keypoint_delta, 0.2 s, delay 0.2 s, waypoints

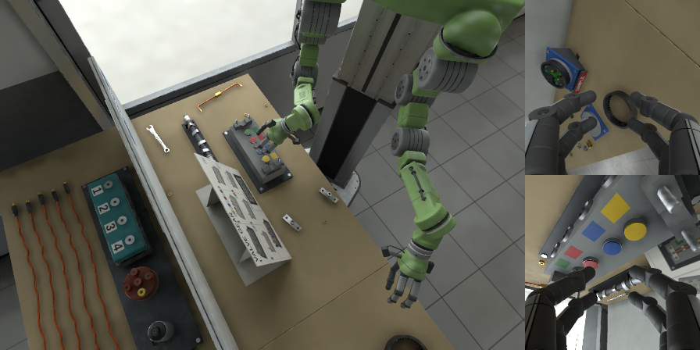R 25 975 651, -55 82 14, -25 0 -97, 40, tips 18 -28 147, 18 28 147, -18 28 147, -18 -28 147. L 416 920 92, -21 75 -63, 29 66 69, 40, tips 18 28 147, 18 -28 147, -18 -27 147, -18 28 146. Base. Camera 1119, 3 89 46, 100 -3 0

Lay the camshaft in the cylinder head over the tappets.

R503482499501500504500501495t500500500i500500500m500500500r500500500 L500500501501502502499496496t500500500i500500500m500500500r500500500 B500500500
